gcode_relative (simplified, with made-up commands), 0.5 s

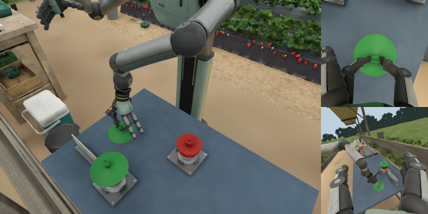R 560 -174 462, 29 95 -7, 94 -30 -14, 126, tips 0 -75 145, 23 74 147, 0 74 147, -23 74 147. L 583 96 37, 30 8 -95, 17 -99 -3, 16, tips 0 19 144, 23 -97 134, 0 -14 146, -23 -101 131. Camera 871 627 748, -50 -49 -72, -68 73 -2

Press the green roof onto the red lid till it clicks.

T2 G91 G1 X-10.1 Y29.6 Z29.6 A0.0 B0.0 C0.0 S0.6
T2 M100 (thumb) 0.0 -1.2 -0.2
T2 M100 (index) 0.0 6.1 5.1
T2 M100 (middle) 0.0 2.4 0.0
T2 M100 (ring) 0.0 8.8 5.2
